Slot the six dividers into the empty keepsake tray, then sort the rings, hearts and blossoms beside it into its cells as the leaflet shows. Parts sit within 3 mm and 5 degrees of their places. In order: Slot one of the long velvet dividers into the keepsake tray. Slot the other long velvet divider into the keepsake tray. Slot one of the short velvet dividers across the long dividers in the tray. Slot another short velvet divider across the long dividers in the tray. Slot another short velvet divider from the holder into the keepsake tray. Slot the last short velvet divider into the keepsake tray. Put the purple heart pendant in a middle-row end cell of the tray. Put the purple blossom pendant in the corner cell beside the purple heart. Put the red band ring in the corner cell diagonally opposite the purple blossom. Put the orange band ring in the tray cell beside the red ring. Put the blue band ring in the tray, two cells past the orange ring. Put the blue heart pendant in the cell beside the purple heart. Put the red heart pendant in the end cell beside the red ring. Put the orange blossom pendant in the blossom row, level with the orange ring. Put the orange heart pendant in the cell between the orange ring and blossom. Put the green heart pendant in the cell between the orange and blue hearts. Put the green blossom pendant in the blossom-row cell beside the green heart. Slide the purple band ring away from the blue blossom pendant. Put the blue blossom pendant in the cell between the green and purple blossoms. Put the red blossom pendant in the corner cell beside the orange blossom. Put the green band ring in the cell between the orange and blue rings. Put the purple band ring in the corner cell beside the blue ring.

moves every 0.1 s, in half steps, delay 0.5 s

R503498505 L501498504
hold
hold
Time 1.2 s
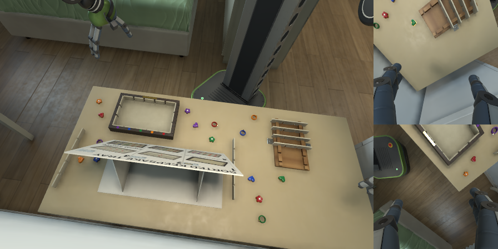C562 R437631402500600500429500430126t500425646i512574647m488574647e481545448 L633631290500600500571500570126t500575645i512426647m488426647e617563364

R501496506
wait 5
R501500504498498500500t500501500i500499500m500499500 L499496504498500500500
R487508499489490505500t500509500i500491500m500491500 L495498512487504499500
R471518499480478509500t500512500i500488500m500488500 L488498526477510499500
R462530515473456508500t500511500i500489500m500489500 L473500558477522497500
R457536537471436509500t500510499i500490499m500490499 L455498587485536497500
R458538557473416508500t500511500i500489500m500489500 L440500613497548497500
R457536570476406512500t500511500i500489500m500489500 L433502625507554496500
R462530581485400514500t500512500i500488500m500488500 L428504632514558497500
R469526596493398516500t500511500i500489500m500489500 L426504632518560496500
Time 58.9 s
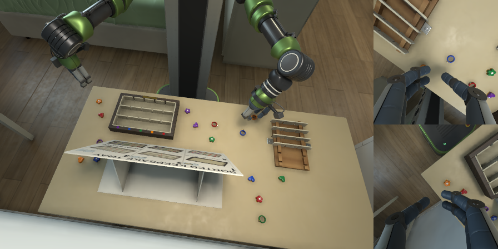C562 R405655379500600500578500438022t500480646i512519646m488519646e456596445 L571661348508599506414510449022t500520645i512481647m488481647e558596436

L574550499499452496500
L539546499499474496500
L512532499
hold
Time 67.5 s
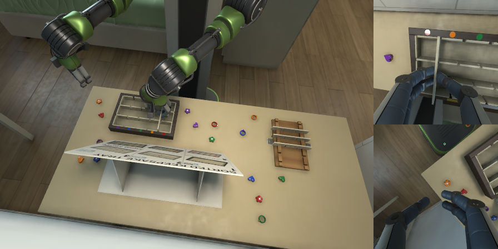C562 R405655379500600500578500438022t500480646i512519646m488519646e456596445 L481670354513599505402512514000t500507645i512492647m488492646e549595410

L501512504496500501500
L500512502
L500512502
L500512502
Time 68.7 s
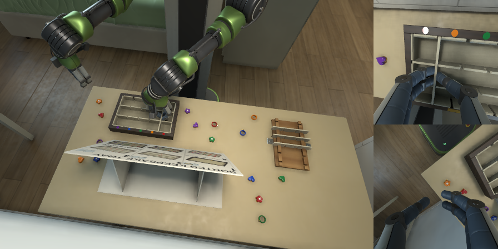C562 R405655379500600500578500438022t500480646i512519646m488519646e456596445 L481675354512599499402512513000t500507645i512492646m488492646e550595412

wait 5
Lt500484492i500515493m500515493
Lt500493497i500506497m500506497
Lt500501500i500499500m500499500
Lt500502500i500498500m500498500
Lt500503500i500498500m500498500
Lt500504500i500497500m500497500
Lt500511500i500490500m500490500
Li500492500m500491500
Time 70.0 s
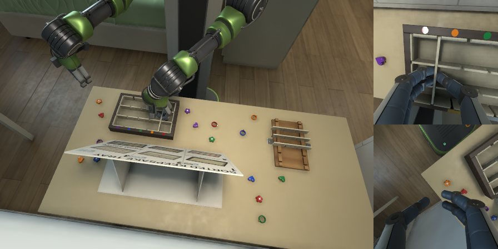C562 R405655379500600500578500438022t500480646i512519646m488519646e456596445 L481675354511599499401512513000t500508645i512491647m488491646e550595412

Lt500507500m500494500
hold
L502498501
L508484500500498500500
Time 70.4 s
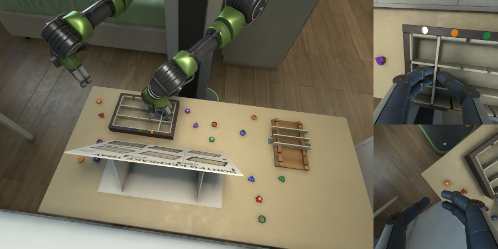C562 R405655379500600500578500438022t500480646i512519646m488519646e456596445 L481675354511599499401512513006t500511645i512488647m488488647e550595412

L520468499500494500500
L553460498500482500500
L589464495500470500500
L625476491500456500500
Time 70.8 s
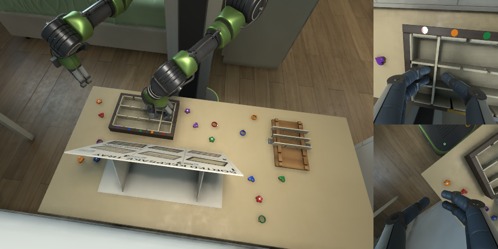C562 R405655379500600500578500438022t500480646i512519646m488519646e456596445 L481675354511599499401512513022t500520645i512481647m488481647e550595412

L647486488500448500500
L657494487500444500500
L659498487500444498500
L659500487500444498500
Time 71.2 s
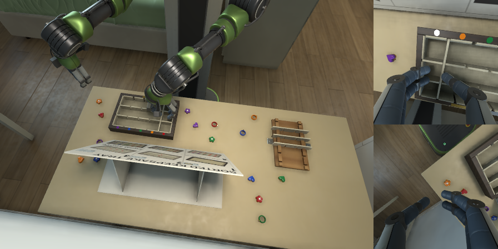C562 R405655379500600501578500438022t500480646i512519646m488519646e456596445 L486670353511599500401511506022t500520645i512481647m488481647e553596414

L659502487498444499500
L659502487498442499500
L659500487498442499500
L661500487500444498500
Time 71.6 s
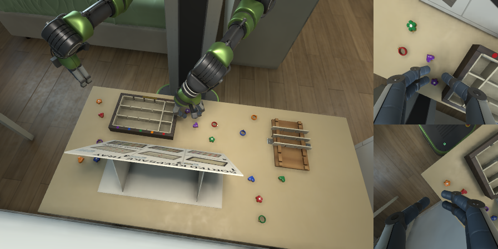C562 R405655379500600500578500438022t500480646i512519646m488519646e456596445 L512668351510599504404510475022t500520645i512481647m488481647e563597426

L661500487499444496500
L661500487499444496500
L661500487499442496500
L661500487500442498500
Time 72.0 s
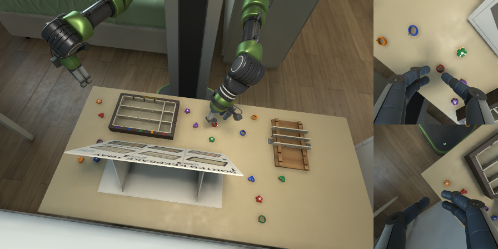C562 R405655379500600500578500438022t500480646i512519646m488519646e456596445 L540668348508600507418510444022t500520645i512481647m488481647e564596438

L661500487500444498500
L651504489500448498500
L637508488501452496500
L605514492501464496500
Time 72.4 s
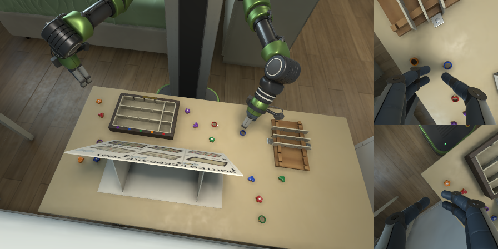C562 R405655379500600500578500438022t500480646i512519646m488519646e456596445 L564668346505600508439510422022t500520645i512481647m488481647e558595439

L570520494500476498500
L536518498500486498500
L515510501
L506502501
